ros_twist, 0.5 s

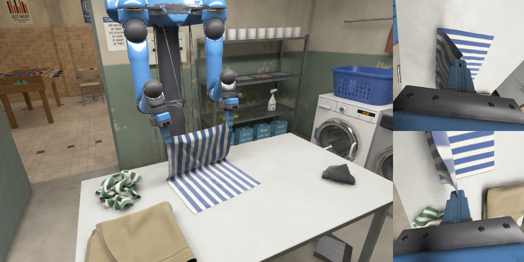R 464 -204 1064, 20 13 -97, 97 11 22, 2. L 421 123 1068, 23 -7 -97, 96 15 22, 2. Base. Camera 1320 -423 1476, -85 35 -39, 39 92 -3

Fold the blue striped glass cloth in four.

right_twist: {linear: {x: 0.100, y: 0.014, z: -0.037}, angular: {x: -0.03, y: 0.17, z: 0.02}}
right_gripper: {position: 0.000}
left_twist: {linear: {x: 0.099, y: 0.013, z: -0.038}, angular: {x: -0.02, y: 0.18, z: -0.02}}
left_gripper: {position: 0.000}
cmd_vel: {linear: {x: 0.000, y: 0.000}, angular: {z: 0.000}}
